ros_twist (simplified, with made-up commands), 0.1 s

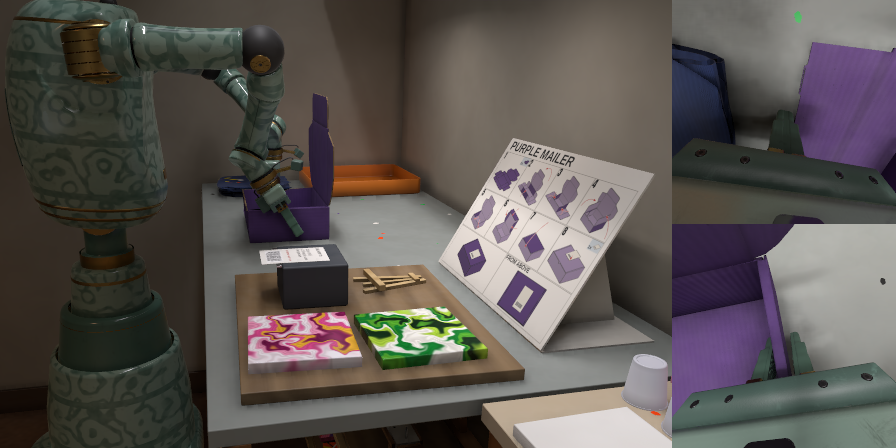R 451 -118 849, 51 -7 -86, 0 -100 7, 20. L 438 314 832, 1 3 -100, -9 -100 -4, 0. Base. Camera 264 -1495 1237, 19 95 -26, 98 -20 1

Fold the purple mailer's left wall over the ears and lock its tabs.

right_twist: {linear: {x: 0.000, y: 0.000, z: 0.000}, angular: {x: 0.00, y: 0.00, z: 0.00}}
right_gripper: {position: 0.020}
left_twist: {linear: {x: -0.010, y: -0.006, z: 0.005}, angular: {x: -0.03, y: -0.54, z: -0.03}}
left_gripper: {position: 0.000}
cmd_vel: {linear: {x: 0.000, y: 0.000}, angular: {z: 0.00}}
